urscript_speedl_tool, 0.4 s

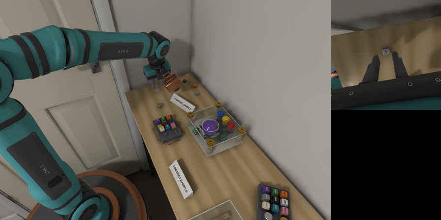R -79 588 767, -9 98 18, 90 0 44, 28. Camera 632, -5 70 71, 100 7 0

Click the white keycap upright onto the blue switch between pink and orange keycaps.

speedl(in_tool([0.007, 0.001, 0.056, 0.01, 0.00, -0.03]), a=5)
rq_move(189)
